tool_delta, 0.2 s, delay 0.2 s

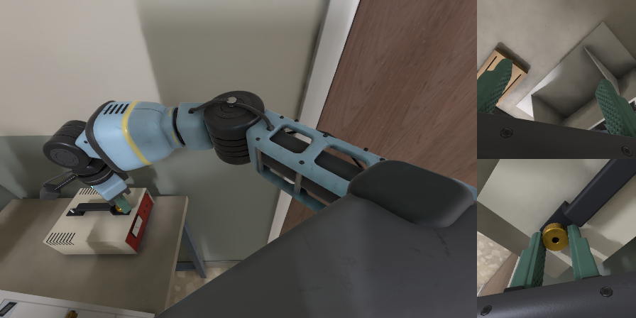R -308 445 278, 0 100 0, -81 0 58, 25. L -469 243 -38, 0 100 0, 86 0 51, 90. Base. Camera 565, 0 70 71, 100 0 0

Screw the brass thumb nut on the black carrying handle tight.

R501496500500500582475 L500500500 B500500500
